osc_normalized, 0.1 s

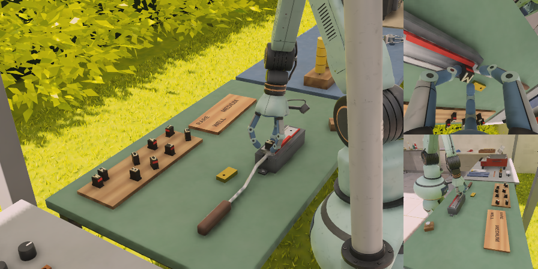R 291 -157 78, -1 24 -97, -2 97 24, 39, tips 0 -28 147, 23 14 147, -24 13 146. Base. Camera -230 879 745, 52 -71 -48, -82 -56 -5

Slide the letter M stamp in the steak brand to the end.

[0.047, 0.030, 0.065, -0.044, -0.029, -0.041, 0.62, 0.000, 0.025, -0.009, -0.032, -0.019, -0.016, 0.031, -0.016, -0.012, 0.000, 0.000, 0.000]
